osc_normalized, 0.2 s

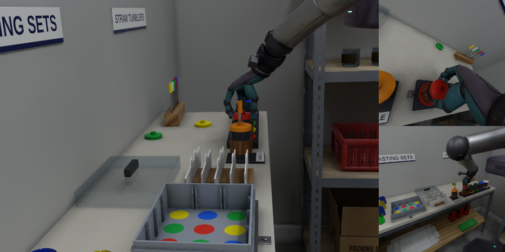R 431 -2 91, -1 -3 -100, 89 -45 0, 49, tips 14 14 124, 26 77 125, 7 78 124, -10 43 56, -22 42 51. Base. Camera 373 1251 385, 16 -95 -25, -99 -16 -5

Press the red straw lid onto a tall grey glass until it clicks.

[0.003, 0.001, 0.018, 0.000, 0.000, 0.000, 0.30, 0.000, 0.000, 0.000, 0.000, 0.000, 0.000, 0.000, 0.000, 0.000, 0.000, 0.000, 0.000, 0.000, 0.000, 0.000, 0.000, 0.000, 0.000]
